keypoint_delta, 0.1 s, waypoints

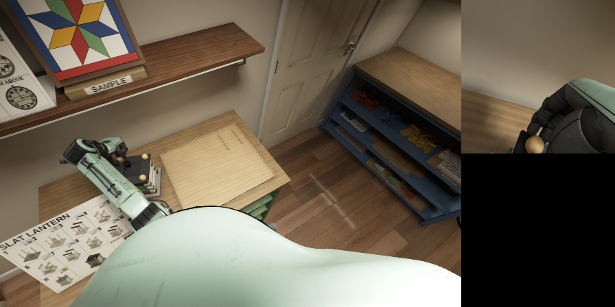R -510 745 467, 1 100 0, -8 0 100, 24, tips 19 34 149, 31 77 150, 8 78 150, -13 51 68. Base. Camera 936, 0 83 55, 100 0 0

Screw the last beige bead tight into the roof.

R501501500513499509483499491t500501500i499501500r500497511 B500500500
